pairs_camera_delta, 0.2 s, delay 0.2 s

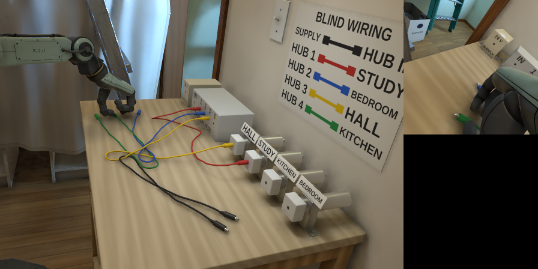R -281 -62 1140, -11 89 44, 82 -17 55, 9, tips 22 36 128, 23 77 130, 8 53 89, -14 48 79. Base. Camera 1315, 11 -89 -44

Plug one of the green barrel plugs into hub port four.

position x=-2 y=+8 z=+3 thumb thumb_x=+0 thumb_y=+0 thumb_z=+0 index index_x=+0 index_y=+0 index_z=+0 middle middle_x=+0 middle_y=+0 middle_z=+0 ring ring_x=+0 ring_y=+0 ring_z=+0 | base forward=+0 left=+0 turn_left=+0.0
